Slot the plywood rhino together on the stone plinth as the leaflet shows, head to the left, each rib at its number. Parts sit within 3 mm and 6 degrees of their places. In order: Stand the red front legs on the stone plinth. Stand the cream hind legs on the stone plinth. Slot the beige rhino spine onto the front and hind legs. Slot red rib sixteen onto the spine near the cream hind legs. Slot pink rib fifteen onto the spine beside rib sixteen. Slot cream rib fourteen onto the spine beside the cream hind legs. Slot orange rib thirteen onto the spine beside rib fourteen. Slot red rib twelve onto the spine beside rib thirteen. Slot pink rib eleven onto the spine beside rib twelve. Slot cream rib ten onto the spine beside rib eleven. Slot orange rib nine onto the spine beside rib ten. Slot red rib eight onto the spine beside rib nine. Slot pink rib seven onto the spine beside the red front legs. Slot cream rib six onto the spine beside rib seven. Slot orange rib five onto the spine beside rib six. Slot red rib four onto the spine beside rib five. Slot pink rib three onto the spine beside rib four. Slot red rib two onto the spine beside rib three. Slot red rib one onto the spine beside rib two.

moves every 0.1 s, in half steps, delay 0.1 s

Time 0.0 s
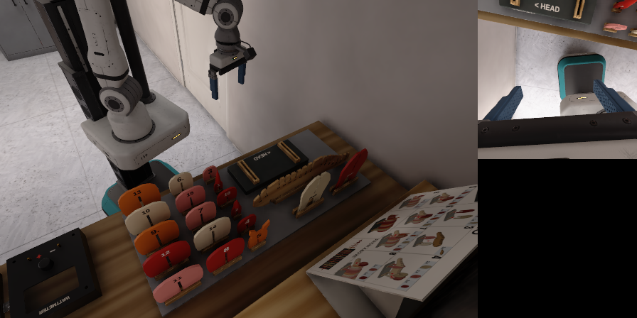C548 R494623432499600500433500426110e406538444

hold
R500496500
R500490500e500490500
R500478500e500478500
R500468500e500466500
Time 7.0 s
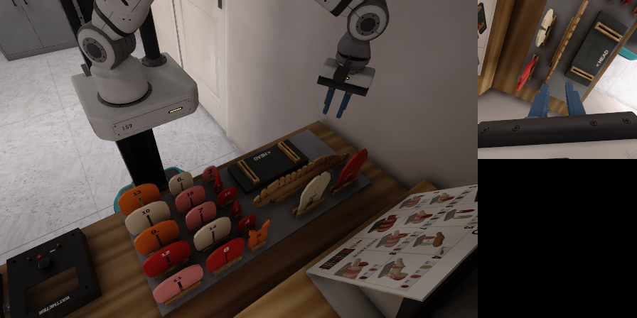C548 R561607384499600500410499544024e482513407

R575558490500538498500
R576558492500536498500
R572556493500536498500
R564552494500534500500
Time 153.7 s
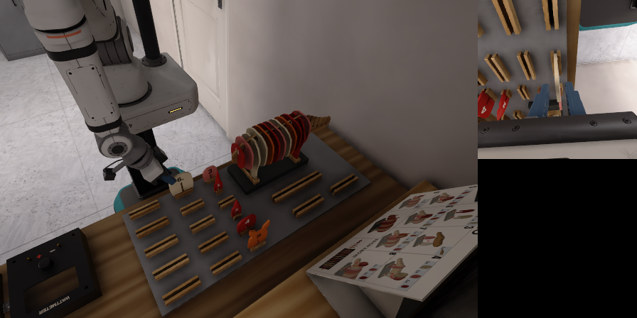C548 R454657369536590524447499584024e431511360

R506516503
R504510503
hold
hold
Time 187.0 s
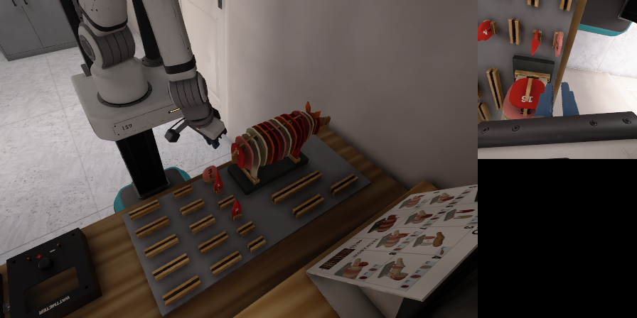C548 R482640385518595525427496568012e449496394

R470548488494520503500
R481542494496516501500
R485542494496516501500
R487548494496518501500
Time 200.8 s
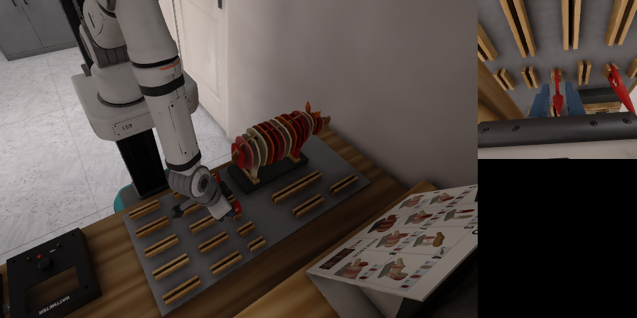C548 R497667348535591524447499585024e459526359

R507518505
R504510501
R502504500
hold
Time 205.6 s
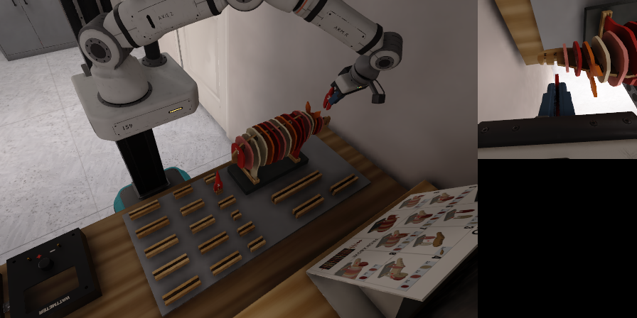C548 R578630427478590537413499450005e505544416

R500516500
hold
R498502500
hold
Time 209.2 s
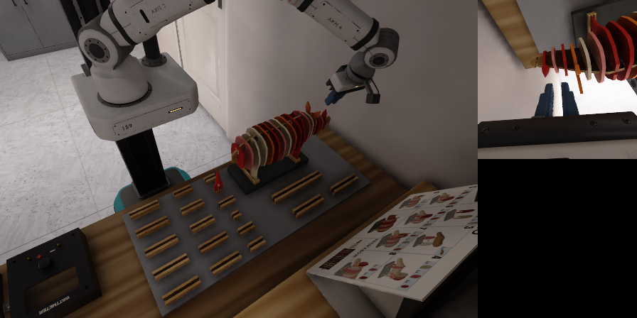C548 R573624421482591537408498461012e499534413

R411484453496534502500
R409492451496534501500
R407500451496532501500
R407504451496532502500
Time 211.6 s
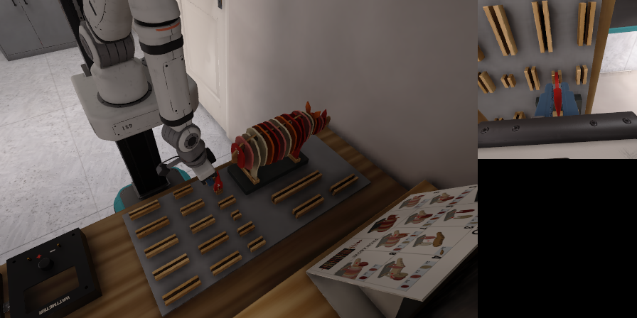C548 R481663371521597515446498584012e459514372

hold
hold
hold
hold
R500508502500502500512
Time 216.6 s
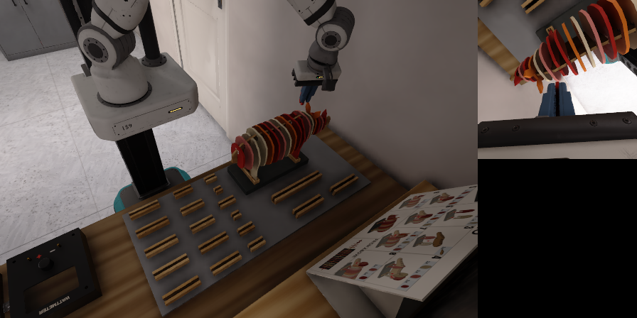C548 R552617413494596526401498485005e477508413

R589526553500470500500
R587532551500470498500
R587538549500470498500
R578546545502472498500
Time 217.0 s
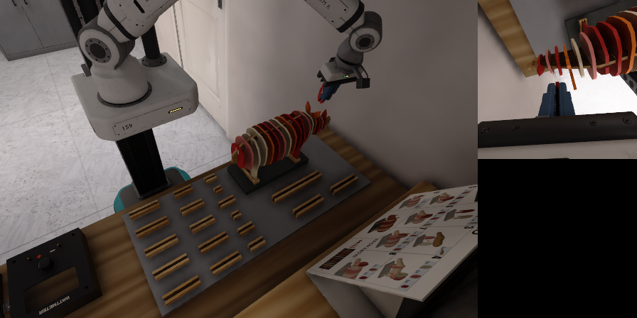C548 R571623424489596524407498463005e493523418

R567556538502474498500
R543558523500480498500
R519556510500488500500
R504544503
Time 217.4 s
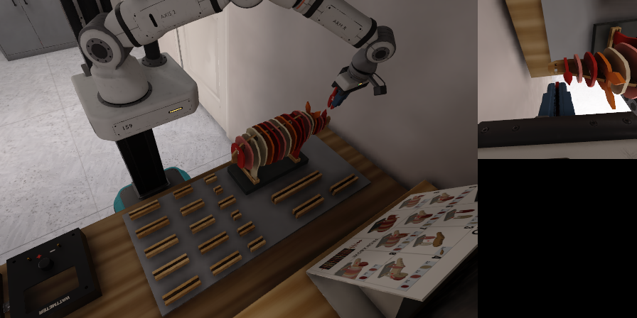C548 R583635430485596522415499448005e505543422

R500530500
R500512500500500498500
R498504500
hold
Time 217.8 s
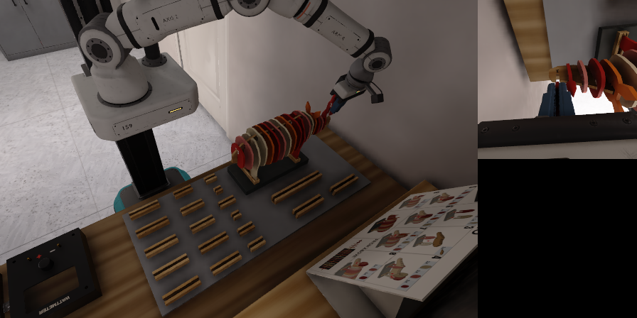C548 R584640431485596522415499447005e507548422

hold
R500502500
R500506500
R500518500
R502530500
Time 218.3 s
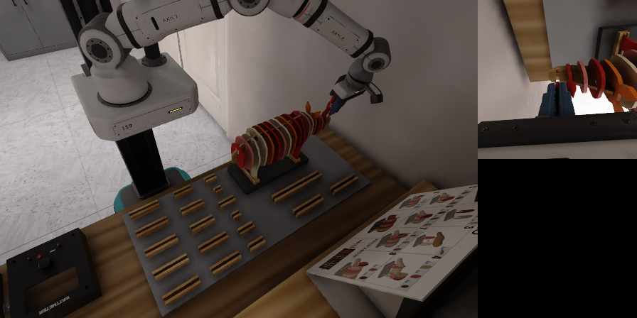C548 R583641431485596522415499447005e507548422

R500536500
R500536500
R498536500
R500534500
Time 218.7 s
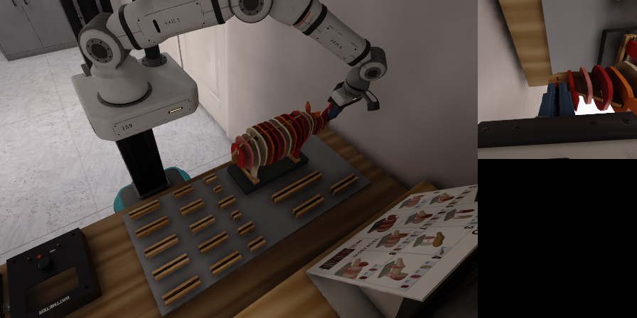C548 R583648431485596522415499447005e508552422

R500530500
R500526500
R500514500
hold
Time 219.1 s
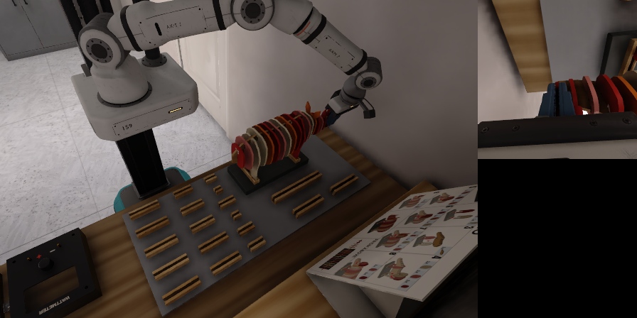C548 R583655431485596522415499447005e509556422

hold
hold
R500500500500500500511
hold
hold
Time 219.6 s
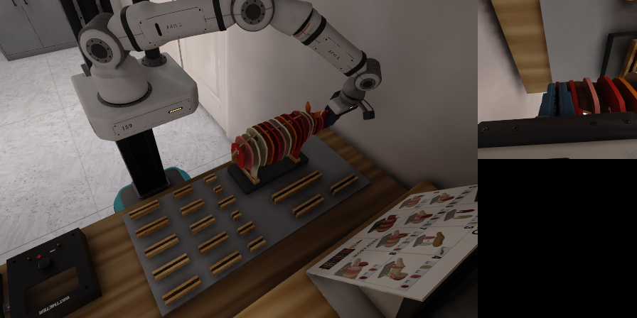C548 R583655431485596522415499447005e509556422

hold
R500496500
R502488498
R503476496
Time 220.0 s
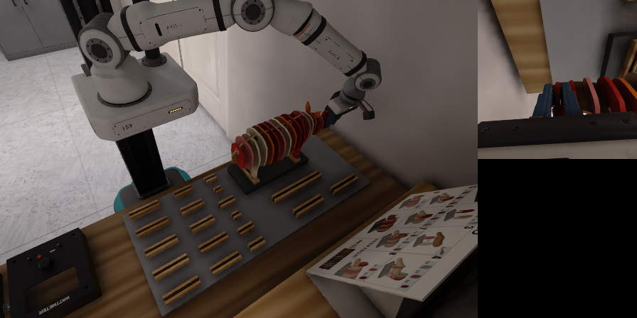C548 R583655431485596522415499447016e509556422

R505462491
R505444489
R502428486
R492418487
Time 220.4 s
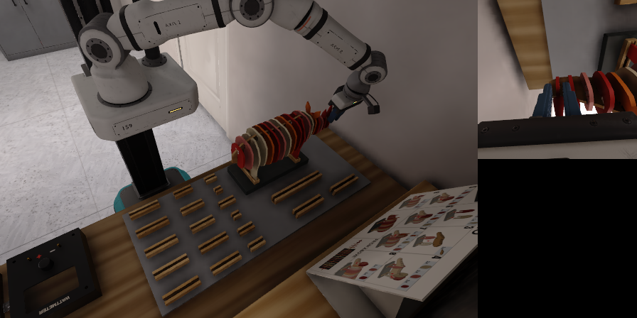C548 R585647429485596522415500447016e508553421

R481412490
R473414495
R471422496
R475436497
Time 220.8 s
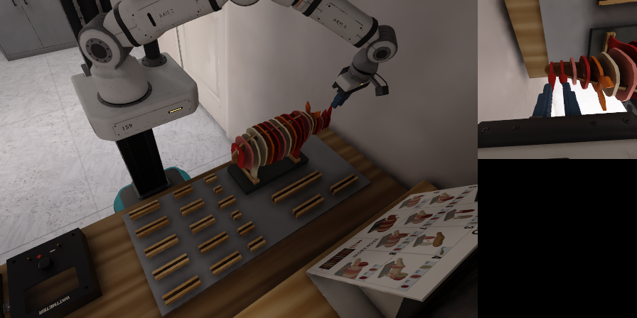C548 R582632427486596522415500447016e503540420

R481448496
R486462498
R490476499
R494488501
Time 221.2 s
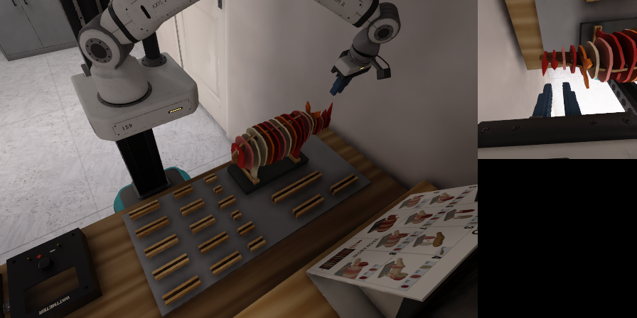C548 R577618426486596522415500447016e498531420

R498494500
hold
hold
hold
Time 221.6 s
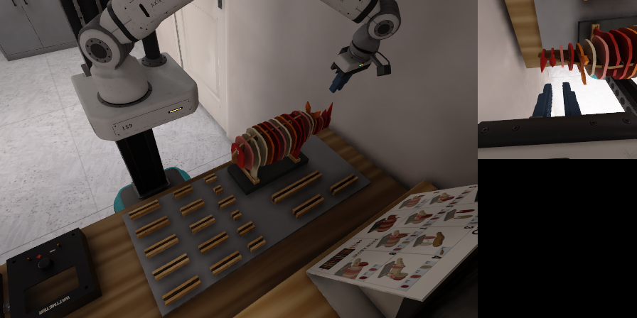C548 R576616426485596522415499447016e497529420

R500492500502500500497
R499486496502500502500
R495494480507500505500
R490512465511500507500
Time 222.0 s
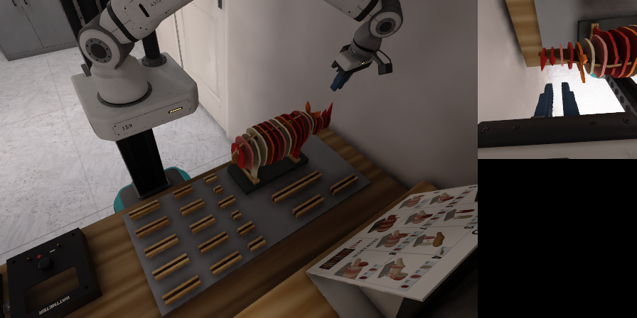C548 R576614426485596523415499447013e497529420

R486538455515500510500
R487558457518500512500
R490572469518500512500
R492572481515500510500
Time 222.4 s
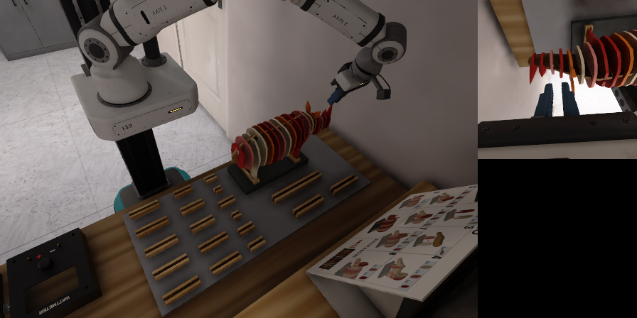C548 R574623417478591534415499447013e500536413

R493562493513500508500
R496548499511500507500
R497534504
R497520504
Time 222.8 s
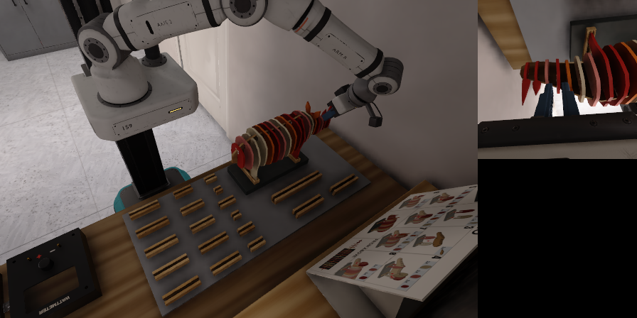C548 R573636415472586543415499447013e505548408

R497506504
hold
hold
R498502502
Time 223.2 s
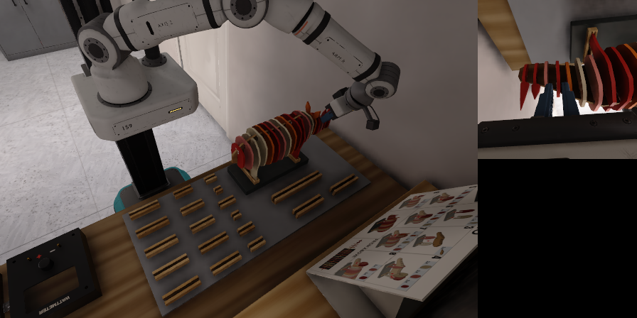C548 R572637416472586543415499447013e505549408

R497506504
R497512506
R495516509
R493520511
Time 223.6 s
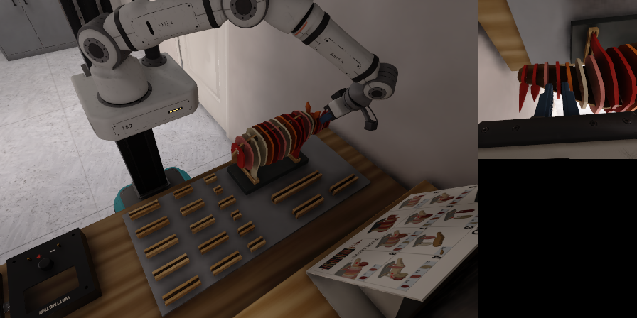C548 R572639417472586542415499447013e505549408

R493520511
R493520511
R493522509
R495516509
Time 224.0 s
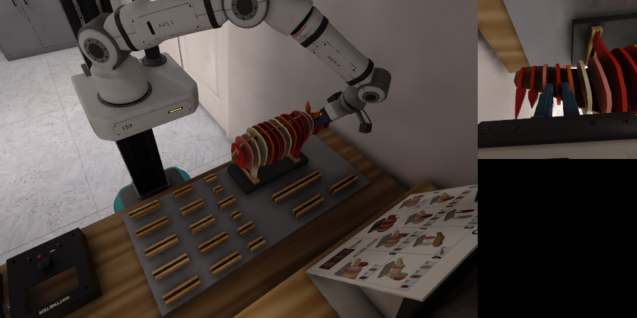C548 R570644419472586542415499447013e506549409

R497510506
hold
hold
hold
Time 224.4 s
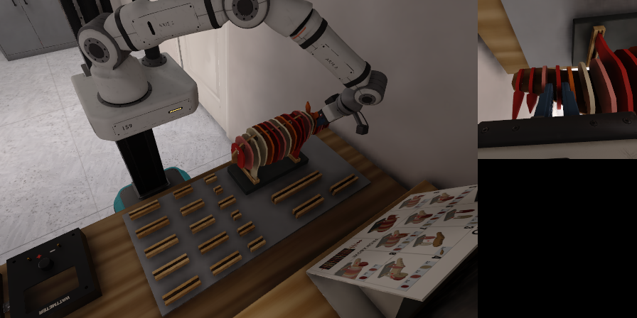C548 R569646420472586542415499447013e506550410

R500500500500500500487
hold
hold
hold
hold
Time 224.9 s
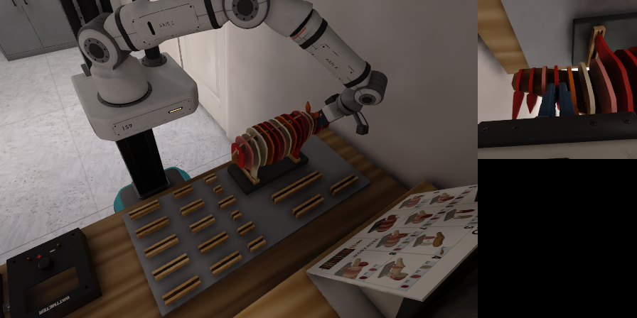C548 R570646420472586542415499447005e506550410

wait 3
R500500500500500500510
R500500500500500500507
hold
hold
R500494498
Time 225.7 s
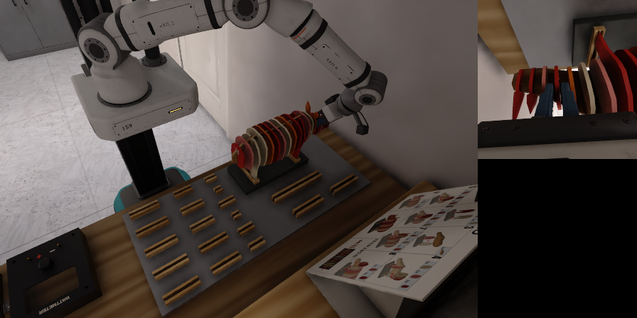C548 R570646420472586542415499447012e506550410

R503486494
R508472487
R513456478
R509434475
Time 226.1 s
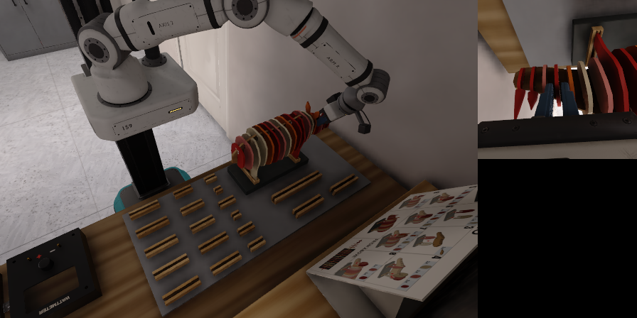C548 R570644419472586542415499447012e506549409

R497412476
R484402484
R472404489
R471416494
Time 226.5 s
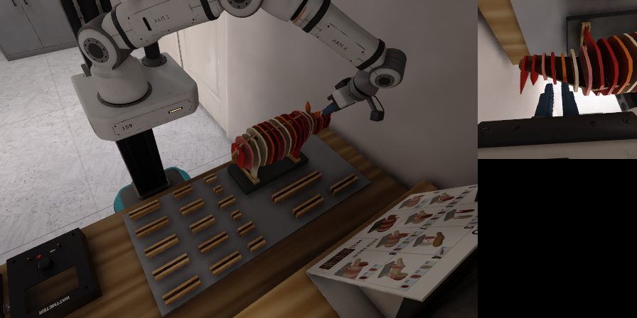C548 R570626414473586543415500447012e502541408

R473432495
R479450497
R488468498
R494482499
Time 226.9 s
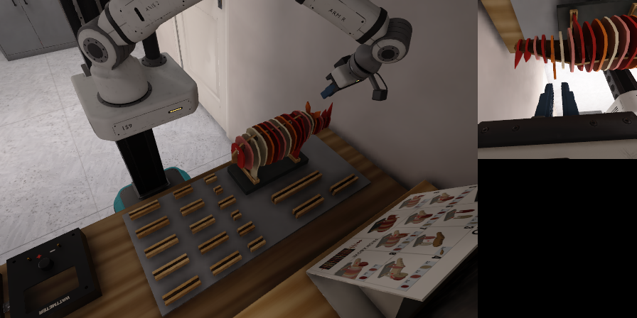C548 R565611413473586542415500447012e495530408

hold
hold
hold
hold
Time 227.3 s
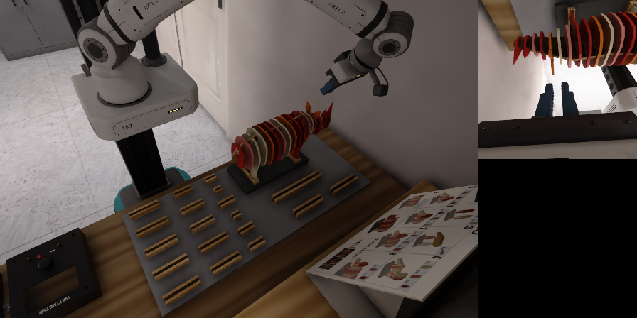C548 R564609413473586542415499447012e495528408

hold
hold
hold
hold
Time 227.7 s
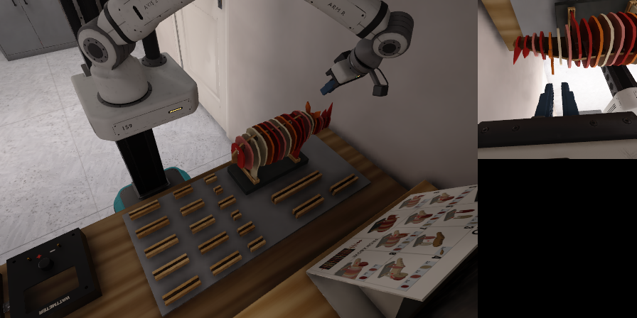C548 R564609413472586543415499447012e495528408

hold
hold
hold
hold
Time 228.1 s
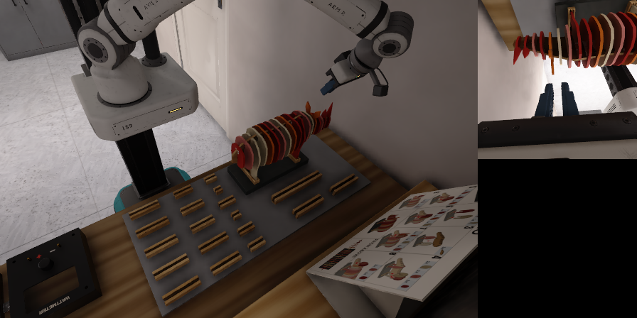C548 R564609413472586543415499447012e495528408

done
